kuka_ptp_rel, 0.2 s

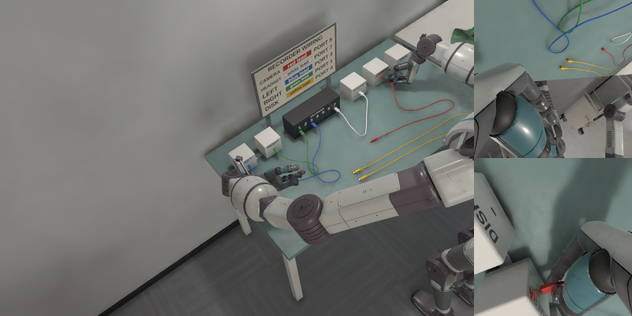R joints 33 29 -16 79 56 -73 154, 769 -286 50, 71 59 -39, -43 -8 -90, 0, tips 13 56 148, 24 74 157, 9 56 79. L joints 60 54 -71 52 142 -115 51, 536 425 217, -49 -77 41, 18 37 91, 11, tips 21 -36 153, 23 -80 155, 9 -54 93. Torso joints 553. Base. Camera -248 924 1560, 58 -21 -79, -55 -81 -19

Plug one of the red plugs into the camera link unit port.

R: PTP_REL {A1 -0.29, A2 -0.29, A3 1.17, A4 -0.85, A5 2.24, A6 0.27, A7 -1.04}
L: PTP_REL {A1 0.00, A2 0.02, A3 0.00, A4 0.06, A5 0.01, A6 0.03, A7 0.03}
L: GRIP(10.8)
